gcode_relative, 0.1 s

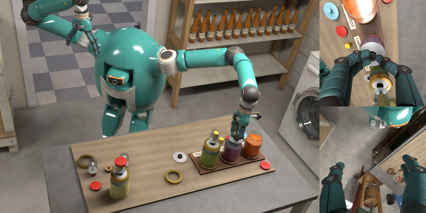R 282 -114 398, 0 0 -100, 0 100 0, 126, tips 0 -75 146, 12 74 147, -12 74 147. L 290 653 170, 0 -1 -100, 91 42 0, 10, tips 0 15 145, 12 -14 146, -12 -11 146. Base. Camera 1560 622 1259, -75 -20 -63, -34 94 10

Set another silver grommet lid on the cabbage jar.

T2 G91 G1 X0.3 Y-0.3 Z-0.5 A0.0 B0.0 C0.0 S0.0
